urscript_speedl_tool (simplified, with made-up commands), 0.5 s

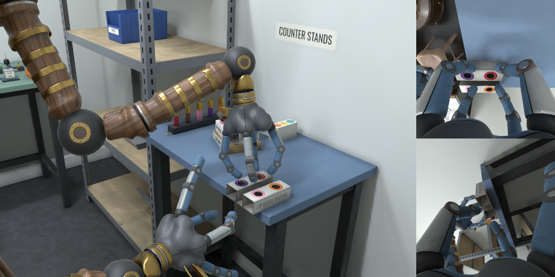R 31 548 787, 67 0 74, -69 37 62, 39, tips 0 -29 179, 143 0 160, 0 29 178, -142 0 161. L 123 507 938, 16 96 -22, 16 19 97, 65, tips 0 42 179, 42 0 179, 1 -42 180, -42 4 179. Base. Camera 1366, 0 40 91, 100 0 0

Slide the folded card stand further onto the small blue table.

right: speedl(in_tool([0.000, -0.001, -0.002, 0.00, 0.00, 0.00]), a=5)
right: rq_move(203)
right: set_thumb([0.000, 0.000, 0.000])
right: set_index([0.002, 0.000, -0.002])
right: set_middle([0.000, 0.000, 0.000])
right: set_ring([-0.002, 0.000, -0.002])
left: speedl(in_tool([-0.030, -0.073, -0.014, -0.32, 0.33, 0.02]), a=5)
left: rq_move(171)
left: set_thumb([0.000, 0.000, 0.000])
left: set_index([0.000, 0.000, 0.000])
left: set_middle([-0.003, -0.001, -0.002])
left: set_ring([0.000, -0.006, -0.001])
set_base([0.000, 0.000, 0.000])
